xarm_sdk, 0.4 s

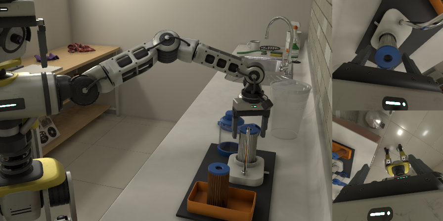R 337 53 477, 0 0 -100, 0 -100 0, 110. L 180 734 145, 0 0 -100, -26 -97 0, 86. Base. Camera 1099 90 647, -87 33 -36, 36 93 0
right.set_servo_cartesian([337.1, 53.1, 477.3, -180.0, 0.0, 0.0])
right.set_gripper_position(850)
left.set_servo_cartesian([180.1, 733.8, 145.4, 179.8, 0.0, -15.2])
left.set_gripper_position(662)
base.move(0.0, 0.0, 0.0)

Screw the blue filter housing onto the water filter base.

right.set_servo_cartesian([337.1, 53.2, 477.2, -180.0, 0.0, 0.0])
left.set_servo_cartesian([156.9, 736.3, 175.4, 179.8, 0.0, -15.1])
